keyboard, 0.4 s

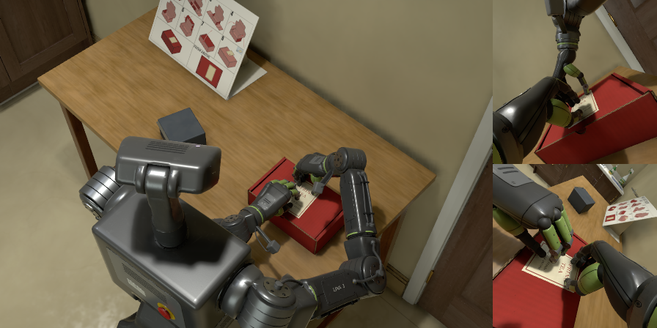R 154 1405 981, 0 100 1, -74 -1 67, 34, tips 17 23 125, 21 72 126, 4 72 125, -12 73 122, -28 75 109. L 107 1402 929, 44 76 47, -52 64 -56, 13, tips 15 -35 124, 21 -62 125, 3 -62 125, -13 -63 122, -27 -65 109. Base. Camera 1497, -1 80 60, 100 1 0

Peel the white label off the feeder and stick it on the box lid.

R> d6 r23 s4 z13 thumb -3 2 0 L> r9 z12 thumb 0 3 0
